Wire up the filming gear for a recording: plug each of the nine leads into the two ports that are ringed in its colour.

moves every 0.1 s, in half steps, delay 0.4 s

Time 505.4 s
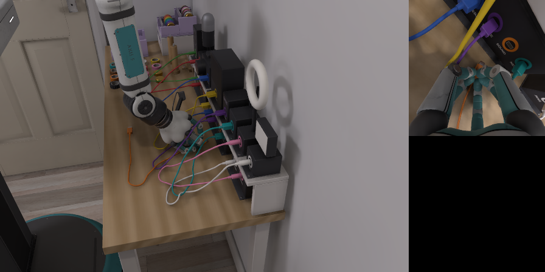C538 R491670461557576531524520405009t500486645i511496644m506510644r495510643l490494643e438522442

R499492499i498501499r501496499
Ri497502499l503503499
hold
Rt500503499r502496498
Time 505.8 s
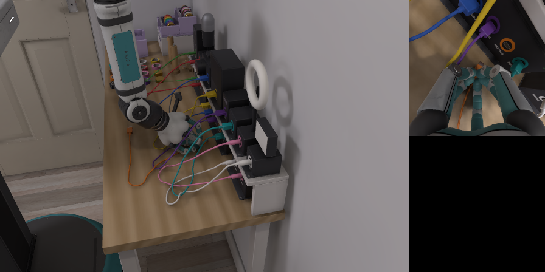C538 R491669461561572533525521406009t500486645i510496644m507509644r494510644l489495644e438523440

hold
R499496499m497497498
R497492500i497501498r502495497l503503498
R497484500t500503499m497496498
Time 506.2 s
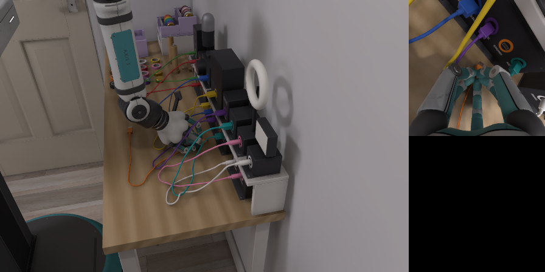C538 R491668461561572533525521406009t500486645i510496644m507509644r494510645l489495644e438522440

R499478499501500499500
R500476500
R499476499t500498501i505499502m502503502r497502502l497500502
R499480499i505499503r496503503l496501503
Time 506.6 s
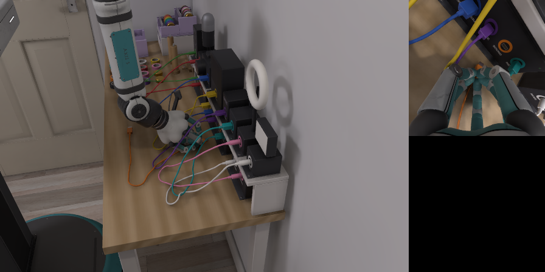C538 R490667461561572533525521406008t500487645i510496644m507509644r494510645l489495644e437521441

Rm502503502l496501503
Rr499501501l498500501
Rt500500501l500500499
Rt500499500
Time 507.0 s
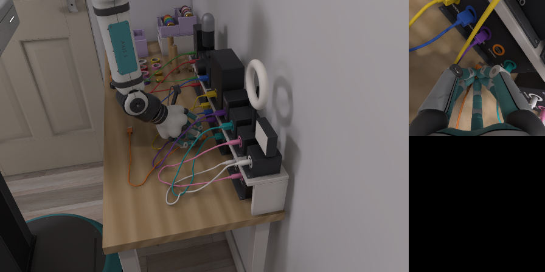C538 R490662461561572533525522406012t500486646i513496645m508511646r492512646l487495646e436517440

R489494498499506504500t500496500i504499500m502504500r498503499l497498499
R473488494495514509500t500494500i506498500m503505500r497504499l495498500
R463486491495520512500
R460486491495522512500i503499500
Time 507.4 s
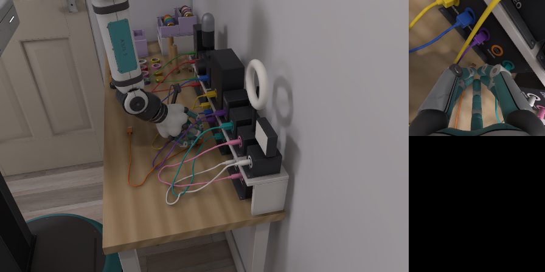C538 R490662461561572533525522406014t500485646i514495647m509512647r491513647l485496646e436517440

R471488493495516509500m501501500
hold
hold
R499500499
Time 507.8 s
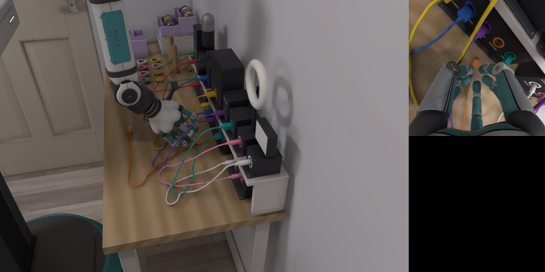C538 R483660459559577522511520403025t500479646i520494647m512516646r488516646l481494646e434510444

hold
hold
R497498497
R487494494
R474488490
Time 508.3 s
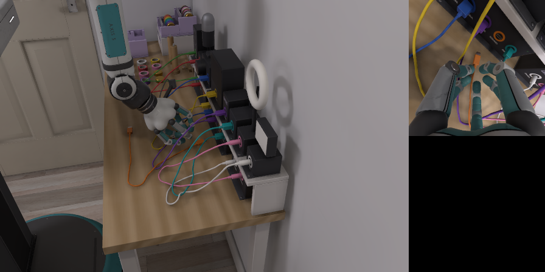C538 R482659459558579520508519402025t500479646i520493646m512517646r488517646l480494646e433509446

R468486487500496500500
R467486489500488500500
R467486489501478499500
R467488486501472501500
R467490486501468501500
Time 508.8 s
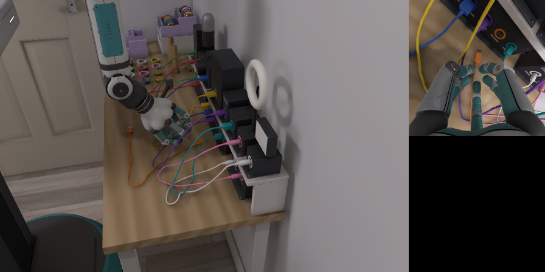C538 R478658457558579520508519402025t500479646i520493646m512517646r488517646l480494646e433507444

R467490489500468500500
R466490490500468500500
R466490490500468500500
R466492490500468500500
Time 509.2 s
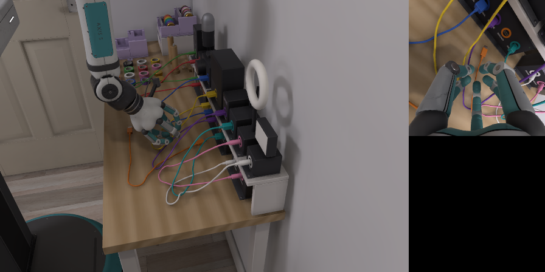C538 R472656456555579528522519404025t500479646i520493646m512517646r488517646l480494646e432505438

R467492492501468501500
R466494493501468501500
R464496495500468500500
R464496498500468500500
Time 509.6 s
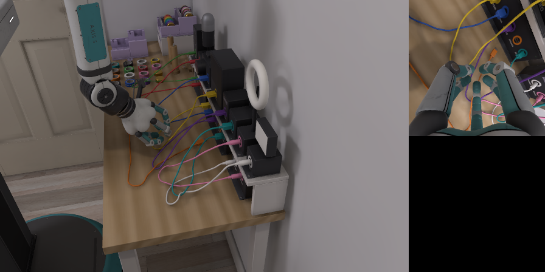C538 R463654454545579542548519414025t500479646i520493646m512517646r488517646l480494646e429503427

R465498500500468500500
R466500505501468501500
R466502507501468501500
R468504512500468500500
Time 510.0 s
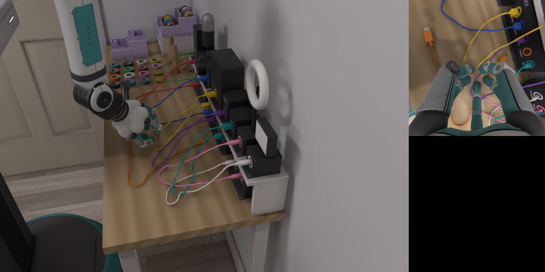C538 R456653453533579552567519428025t500479646i520493646m512517646r488517646l480494646e428502421

R471506517500468500500
R474506523500468500500
R476508524500468500500
R477510525500468500500
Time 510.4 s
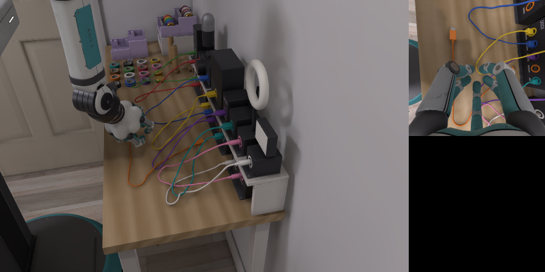C538 R448653454519579559582519447025t500479646i520493646m512517646r488517646l480494646e428503420

R479510527500468500500
R480510525500468500500
R481508524500472500500
R489504515500484500500
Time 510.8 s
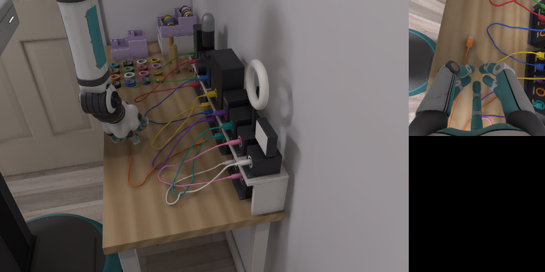C538 R442655459505579561593519469025t500479646i520493646m512517646r488517646l480494646e430505423

hold
R499498499
hold
hold
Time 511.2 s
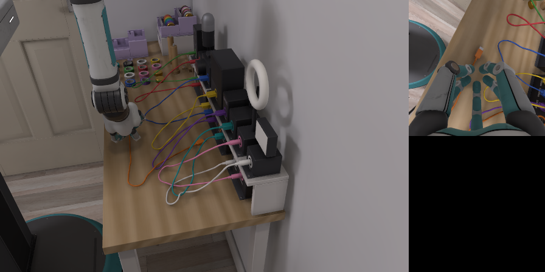C538 R438657464492579561597519488025t500479646i520493646m512517646r488517646l480494646e431507428

R495506514
R493514532
R491520543
R491522546
R491524540
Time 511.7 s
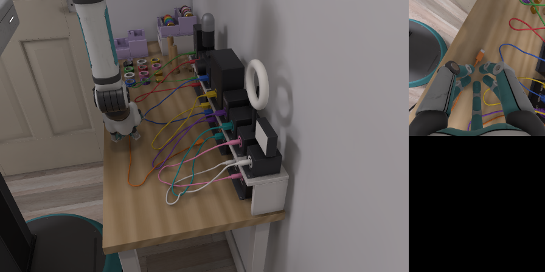C538 R438658465491579561598519490025t500479646i520493646m512517646r488517646l480494646e432508429

R492526530
R494526519
R496520510
R499514504
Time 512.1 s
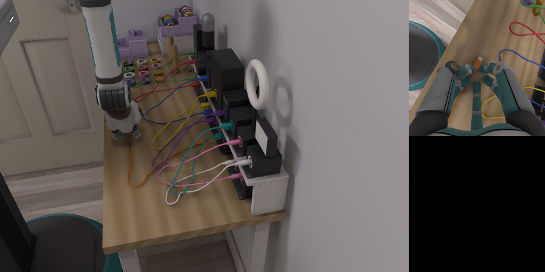C538 R436662473490579561598519490025t500479646i520493646m512517646r488517646l480494646e434511436

R500508500t500501500i499501500m499499500r501499500l501500500
R499506499t500502499i497501498m498497498r501499499l502501499
R497506497t500505498i493502497m496494497r502496498l505503498
R497506497501498501500t500505498i493502497m496494497r502495498l505503498
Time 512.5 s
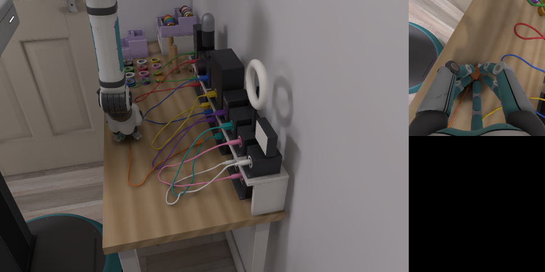C538 R435668478491579561598519490025t500479646i520493646m512517646r488517646l481494646e436517440

R498504496t500503499i496501499m498497499r500498500l502502499
R500504497500500500500t500502499i497501499m498497499r500498500l502502499
R500504497t500502499i497501499m498498499r500498500
Rl501503500
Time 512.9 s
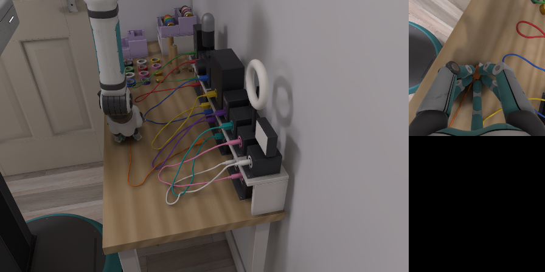C538 R435669478491579561598519490017t500482645i516495645m509513644r492513644l486494644e437518440

Rm498498499r499498500
Rt500501500m498499499r498499501
hold
hold
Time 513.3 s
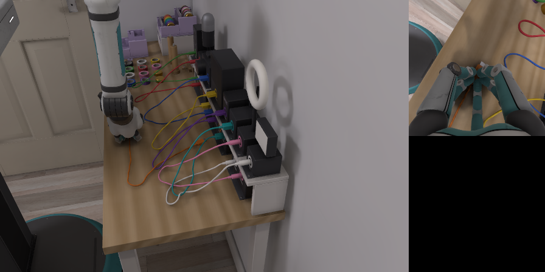C538 R436670478490579561598519491011t500485644i512496643m508510644r495511642l490494643e437519439

Rt500502500m498498499r499498500
hold
Rl500503500
R497500497507500501500t500502499i498501500l501503500
R497500497511500502500
R497498497514500502500m497498499
R497496497513500501500i498501499r499497500l501503499
R499494499507500501500t500502499i497501498m497497498r500497499l502503498
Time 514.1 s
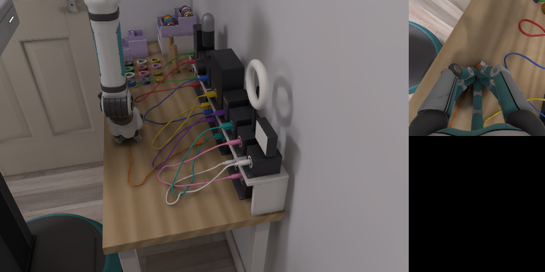C538 R436670477490578562598520491009t500486645i511496643m508510644r495510643l490494643e437520438

R499494499
R499494499r501496498
Ri498501499
hold
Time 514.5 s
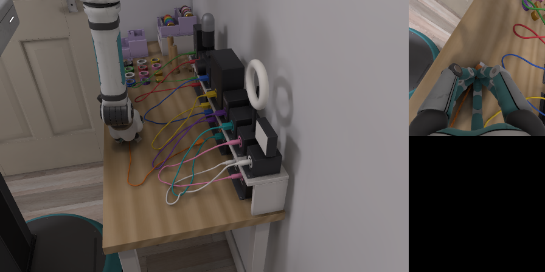C538 R436669477489572568597521493009t500487644i510496644m507510644r494511644l489495644e437522435

hold
R499494499
R499488499501500499500
R499482499
R499478499
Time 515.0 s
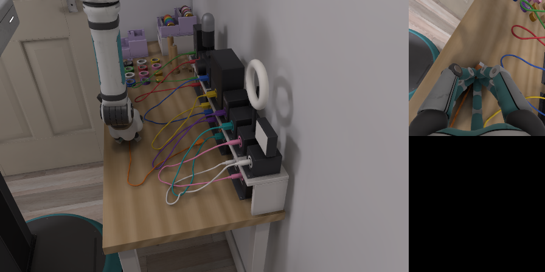C538 R436668477489572568597522493009t500487644i510496643m507510644r494511644l489495644e437522435

R499476499
R500476500
R499484501
R497494500
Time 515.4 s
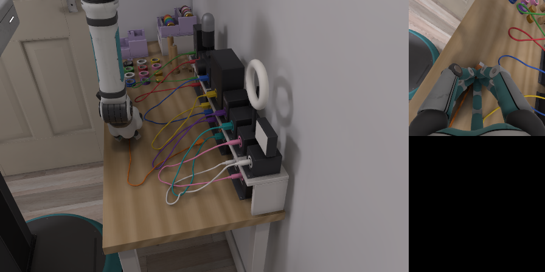C538 R436665477489572569597521493009t500487644i510496643m507510644r494511644l489495644e436518434

hold
hold
hold
hold
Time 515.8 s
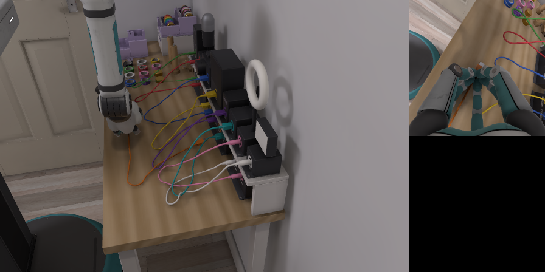C538 R436662477489572569597521493009t500487644i510496643m507510644r494511644l489495644e436515435

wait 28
R499490510
R500480524
R500474533500504500500
R502470537500510500500
R501470538500518500500
R501472541501528499500
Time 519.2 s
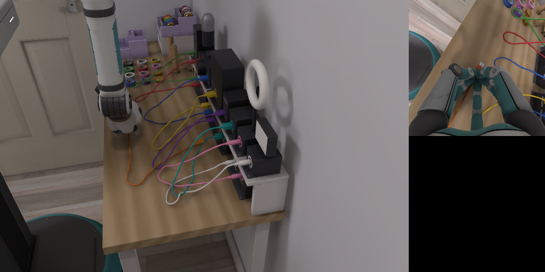C538 R436661479489572569597521493009t500487644i510496643m507510644r494511644l489495644e435513437

R504474541503532500500
R508476542503532500500
R511478542501532499500
R514482542501534499500
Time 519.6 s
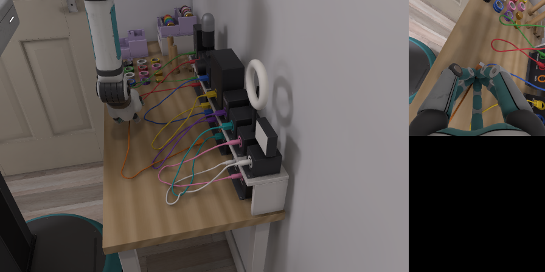C538 R436655487496572569596521483009t500487644i510496643m507510644r494511644l489495644e433507445

R516486542501534499500
R520488540501532499500
R525490538501532499500
R527494535501534499500
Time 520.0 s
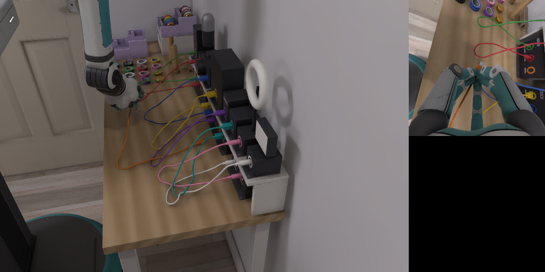C538 R439650497514572568589521460009t500487644i510496643m507510644r494511644l489495644e430503455

R533496532501534499500
R538498526501532499500
R541500521501532499500
R543504518501534499500
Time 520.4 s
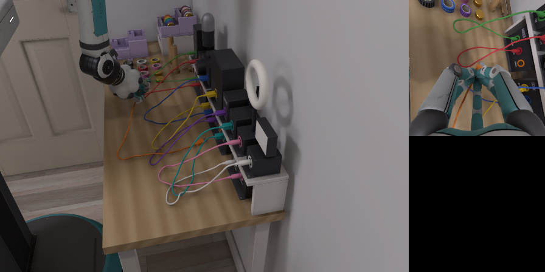C538 R444648505529571564578521441009t500487644i510496643m507510644r494511644l489495644e427502465

R543506518501534499500
R542506516501532499500
R542508516500532497500
R542512516500532500500
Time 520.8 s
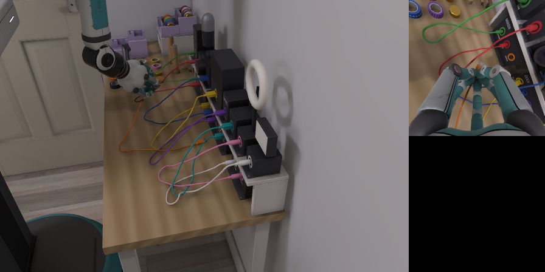C538 R454648512546570554559521422009t500487644i510496643m507510644r494511644l489495644e422503478

R541514518500534500500
R541512518501534499500
R539514516501532499500
R540514515501532499500
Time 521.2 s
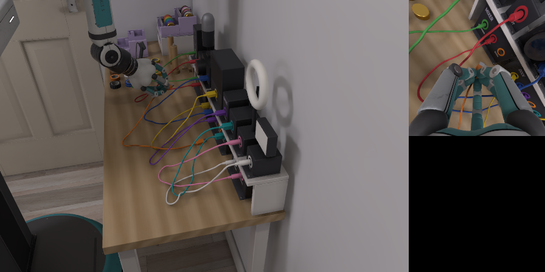C538 R464651516559570541538521410009t500487644i510496643m507510644r494511644l489495644e420506486

R542514513499530499500
R540510512499526499500
R533508508
R526504504501504499500
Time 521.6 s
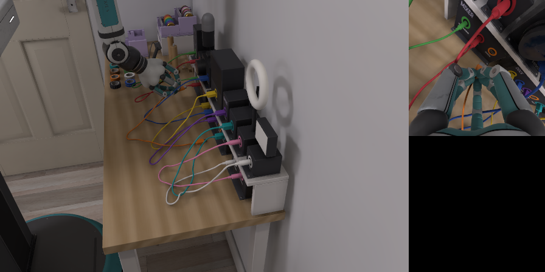C538 R474654520567569526514523404009t500487644i510496643m507510644r494511644l489495644e417511493

R514500499
R504498498500500500500
hold
hold
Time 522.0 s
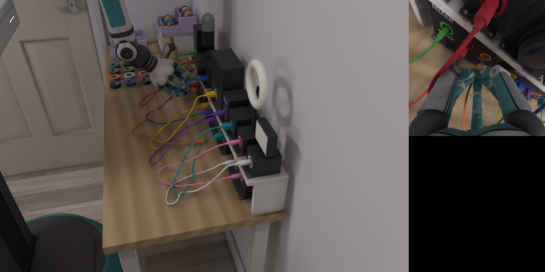C538 R482657522571569516500522402009t500487644i510496643m507510644r494511644l489495644e417516495

hold
hold
hold
hold
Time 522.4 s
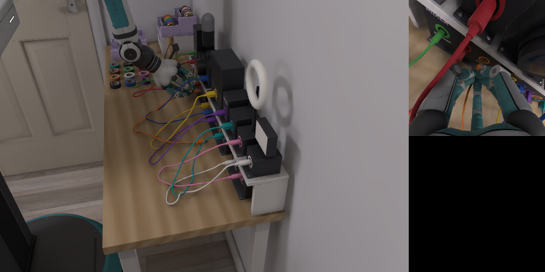C538 R484657522571569515500522402009t500487644i510496643m507510644r494511644l489495644e417516495

hold
R503498497
R508500497
R508500497
